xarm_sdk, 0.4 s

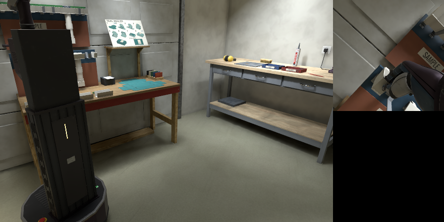R 765 -144 1112, 48 -11 -87, 85 -21 49, 0, tips 13 33 103, 20 42 105, 5 42 105, -9 35 47, -18 34 43. Base. Camera -1227 487 1301, 57 -74 -36, -79 -62 1
arm.set_servo_cartesian([764.9, -143.8, 1111.9, 150.5, -0.4, 76.5])
arm.set_gripper_position(0)
arm.move_thumb(13.2, 32.9, 103.1)
arm.move_index(20.2, 42.3, 105.4)
arm.move_middle(5.3, 42.2, 104.9)
arm.move_ring(-8.7, 34.8, 47.4)
arm.move_little(-18.1, 33.9, 43.2)
base.move(0.0, 0.0, 0.0)

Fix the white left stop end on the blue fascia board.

arm.set_servo_cartesian([765.4, -143.4, 1103.5, 151.9, -0.5, 76.8])
arm.move_thumb(21.6, 76.2, 66.6)
arm.move_index(11.0, 15.3, 87.4)
arm.move_middle(2.2, 17.3, 85.6)
arm.move_ring(-8.4, 34.5, 47.9)
arm.move_little(-17.7, 34.0, 43.2)
base.move(0.0, 0.1, 0.0)
